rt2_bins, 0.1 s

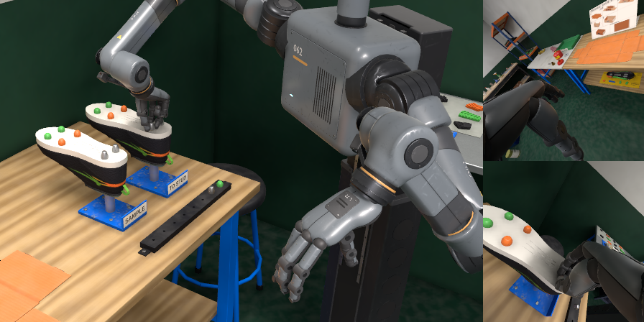R 351 -415 196, 1 -1 -100, -81 -59 0, 8, tips 17 34 124, 24 58 124, 6 60 125, -13 40 59. L 414 473 382, 0 0 -100, -100 0 0, 96, tips 17 13 122, 29 -106 123, 6 -107 125, -18 -107 121. Base. Camera 880 1077 978, -42 -77 -49, -89 45 5

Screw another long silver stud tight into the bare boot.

0 127 128 128 128 128 82 255 128 128 128 128 128 128 128 128 128 128 129 128 128 128 128 128 128 128 0 128 128 128 128 128 128 128 128 128 128 128 128 128 128 128
